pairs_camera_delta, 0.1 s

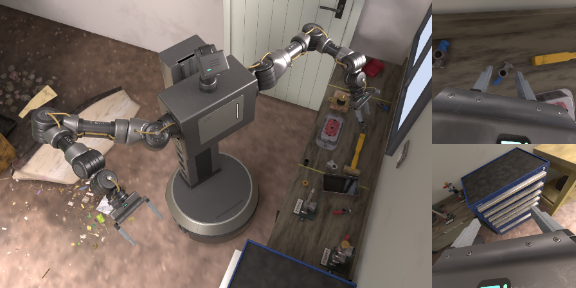R -234 283 1289, 66 75 11, -69 65 -33, 110. L 710 -136 1844, 39 76 51, -70 61 -37, 49. Base. Camera 1560, -4 -54 -84

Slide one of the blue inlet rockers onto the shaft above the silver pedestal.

R: position x=+0 y=+0 z=+0 | L: position x=+1 y=+12 z=+13 rotation rx=+0.0 ry=+0.2 rz=+0.4 | base forward=+0 left=+0 turn_left=+0.0
